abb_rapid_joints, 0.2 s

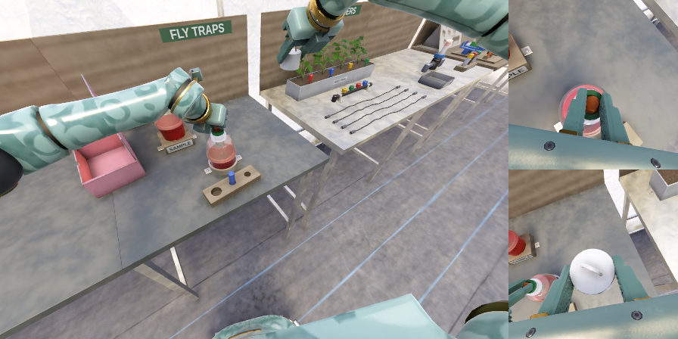R joints 122 43 -97 88 -118 77 15, 652 -221 346, 65 15 -74, 21 -98 0, 49. L joints 96 17 -89 84 -143 73 30, 639 -4 176, 59 -26 -76, -41 -91 0, 18. Torso joints 316. Base. Camera 152 -17 500, 65 -14 -74, -21 -98 0
T_ROB_R: MoveAbsJ [121.7,42.9,-96.8,88.1,-118.4,76.6,15.2], vmax, fine, tool0;
T_ROB_R: g_MoveTo 48.5;
T_ROB_L: MoveAbsJ [95.7,17.0,-88.7,84.0,-142.6,73.1,30.0], vmax, fine, tool0;
T_ROB_L: g_MoveTo 17.8;
Set_torso [316.1];
Set_base [0.0,0.0,0.0];

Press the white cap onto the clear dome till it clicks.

T_ROB_R: g_MoveTo 40.6;
T_ROB_L: g_MoveTo 34.9;
